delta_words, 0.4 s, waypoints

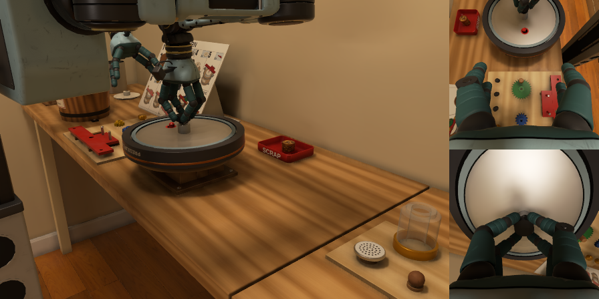R -104 255 898, 0 100 1, -88 0 47, 10, tips 19 -14 130, 19 13 130, -19 12 130, -19 -11 130. L -246 195 1092, 39 74 -54, -81 0 -58, 112, tips 19 66 131, 19 -66 131, -19 -66 131, -19 66 131. Base. Camera 1202, -1 36 93, 100 2 0

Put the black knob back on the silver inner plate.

R down 1 near 1 cw 3 close 10t499512495i502481490m502480490r502520490 L right 0 tipaway 0m500501500r500500500 B500500500
